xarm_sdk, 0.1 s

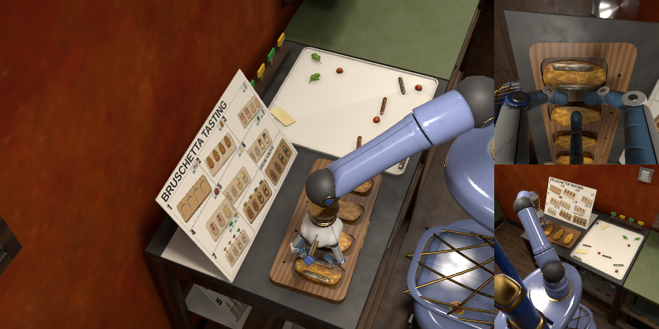R 421 434 65, 0 1 -100, 90 -44 0, 27, tips 0 -22 132, 18 10 131, -20 11 132. Base. Camera 186 1116 1309, 31 -54 -78, -90 -43 -7
arm.set_servo_cartesian([420.8, 434.2, 64.6, 180.0, -0.4, 64.2])
arm.set_gripper_position(164)
arm.move_thumb(0.0, -22.0, 132.0)
arm.move_index(18.2, 9.7, 131.5)
arm.move_middle(-19.5, 11.1, 132.3)
base.move(0.0, 0.0, 0.0)

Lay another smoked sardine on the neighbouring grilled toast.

arm.set_servo_cartesian([421.7, 378.5, 79.3, 180.0, -0.4, 67.7])
arm.set_gripper_position(187)
arm.move_thumb(0.0, -23.2, 132.2)
arm.move_index(20.3, 11.9, 133.0)
arm.move_middle(-20.9, 12.0, 132.5)
